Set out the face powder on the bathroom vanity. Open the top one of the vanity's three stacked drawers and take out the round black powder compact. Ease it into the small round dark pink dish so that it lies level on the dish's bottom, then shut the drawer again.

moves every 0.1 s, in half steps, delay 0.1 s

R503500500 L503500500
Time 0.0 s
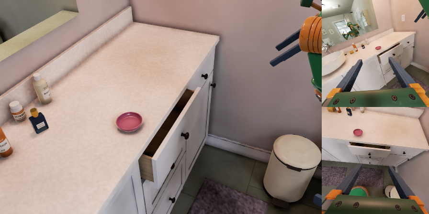C541 R580614438444577531544496590080e579570383 L557620317440521577580518558080e611654273

R503504500 L503504500
R501514501e500514500 L501512501e500514500
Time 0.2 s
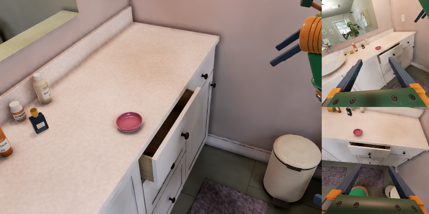C541 R580614438444577531544495590080e579570383 L557620317440521577580518558080e611654273

R501526501e500528500 L501526501e499526499
R501540501e500540500 L501538501e499540499
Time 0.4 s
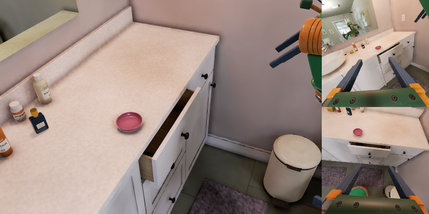C541 R580617438444577531544495590080e578573383 L557623317440521577580518558080e611657273

R503550500e500542500 L503548500e503548503
R503554500e499544501 L503554500e506552506
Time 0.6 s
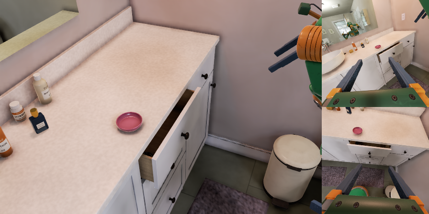C541 R580622438444577531544496590080e578577383 L557628317440521577580518558080e612662273

R504546501e499542501 L504548501e503546503
R503546503e500542500 L503544503e501544501
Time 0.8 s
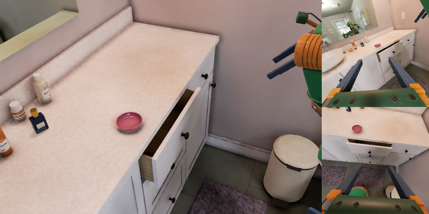C541 R580627438444577531544495590080e578582383 L557633317439520577580518558080e612667274

R501542501e500542500 L501540501e499540499
R503540500e500542500 L501540501e499540499
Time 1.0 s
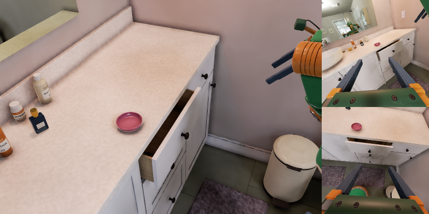C541 R580632438444577531544496590080e578586383 L557638317439520577580518558080e612672274

R503540500e500542500 L503542500e500542500
R501542501e500542500 L503542500e500542500
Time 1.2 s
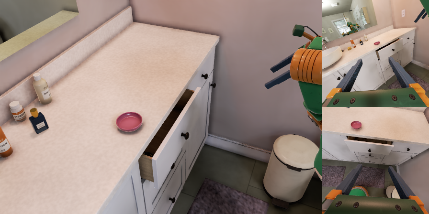C541 R580636438444577531544495590080e578590383 L557642317439521577580518558080e612676274

R501542501e500542500 L503540500e499540499
R503542500e500542500 L501540501e500540497
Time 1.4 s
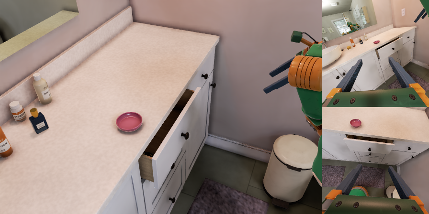C541 R580641438444577531544495590080e578595383 L557646317440520577580518558080e612680274

R503542500e500542500 L501542501e499542499
R503542500e500542500 L501542501e500542500
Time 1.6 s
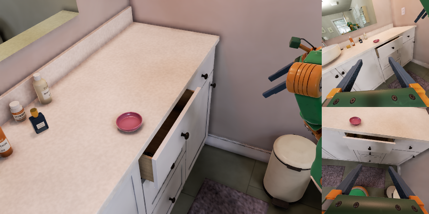C541 R580645438444577531544495590080e578599383 L557651317440521577580518558080e612685274

R501540501e500542500 L503540500e499540499
R501532501e501542499 L503532500e494536494
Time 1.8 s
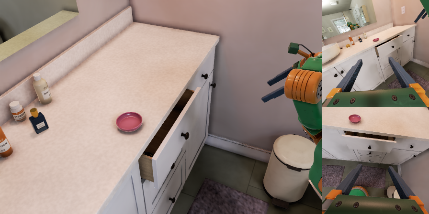C541 R580649438444577531544495590080e578604383 L557655317440521577580518558080e612689273

R501520501e501532499 L503518500e491524492
L501506501
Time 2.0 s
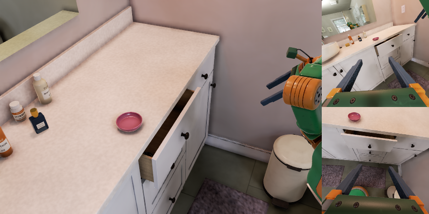C541 R580652438444577531544495590080e579607383 L557657317440521577580518558080e611692273

R503502500
hold
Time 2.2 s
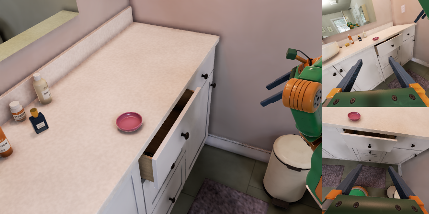C541 R580652438444577531544495590080e579608383 L557657317440521577580518558080e611692272

hold
hold
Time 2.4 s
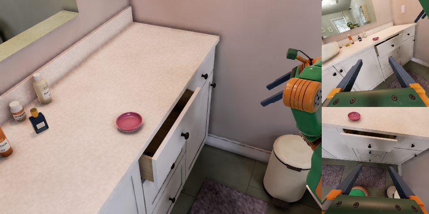C541 R580652438444577531544495590080e579608383 L557657317440521577580518558080e611692272

R496510504496498501476
R489524511493496501500
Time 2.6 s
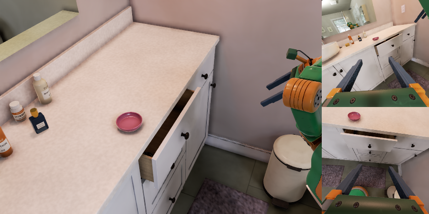C541 R580652438444577530544496590068e579607384 L557658317440520577580518558080e611692273

R475544520487492504500
R465560527483490506500
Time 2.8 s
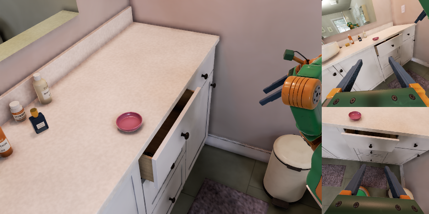C541 R578655439443577527542499591056e578607385 L557658317440520577580518558080e611692273

R455572532479490507500
R448578533479490507500
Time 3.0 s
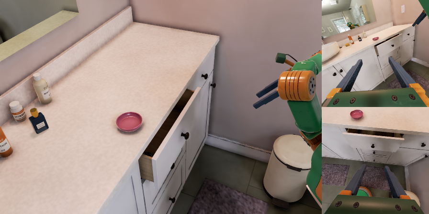C541 R572664443439578517537509592056e577607395 L557658317440520577580518558080e611692273

R441578532480492509500
R438578529482496507500
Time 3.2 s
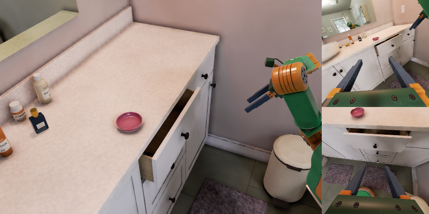C541 R566672447437577509533517593056e576608403 L557658317440521577580518558080e611692273

R435576526482498507500
R434574525485500507500
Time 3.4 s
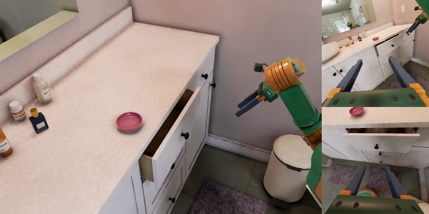C541 R559680449435576502532524592056e574611410 L557658317440521577580518558080e611692273

R430572523486504509500
R428572522487506507500
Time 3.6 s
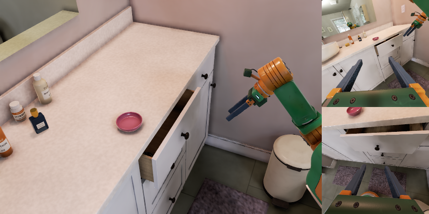C541 R552688452434575498531530590056e572615416 L557658317440521577580518558080e611692273

R427568518487508507500
R425566516489510506500
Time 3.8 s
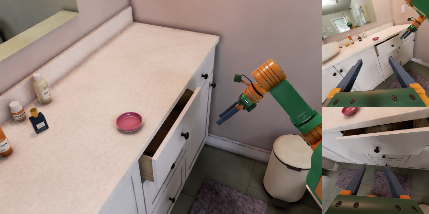C541 R544695454432573496533535588056e570619420 L557658317440521577580518558080e611692273

R428560513490512504500
R434550511493512504500
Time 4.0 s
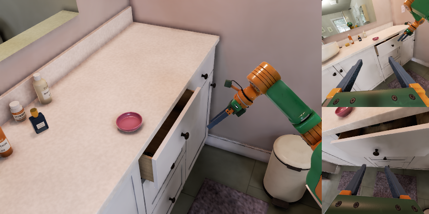C541 R536702455431572495535539585056e568624423 L557658317440521577580518558080e611692272

R452536506496510504500
R470522505497508503500
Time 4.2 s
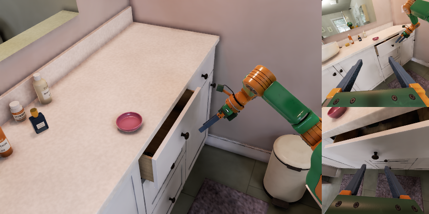C541 R530706456430571496537541583056e567627424 L556658317440521577580518558080e611692272

R487510502
R497502500
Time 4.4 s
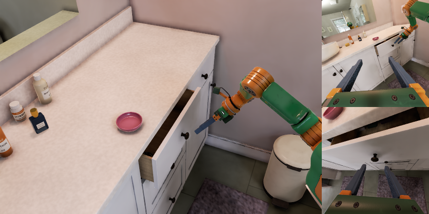C541 R529708457430571497539542582056e566627424 L556658317440521577580518558080e611692272

hold
hold
hold
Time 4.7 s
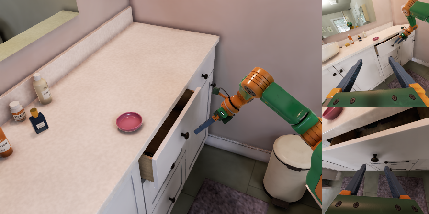C541 R528708457429571497539542582056e566628424 L557658317440521577580518558080e611692273

hold
R504498499
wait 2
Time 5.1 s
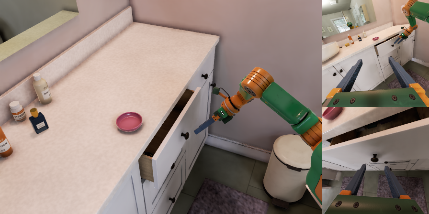C541 R529708457429571497539542582056e566628424 L557658317440521577580518558080e611692273

hold
R493504499
R482512499
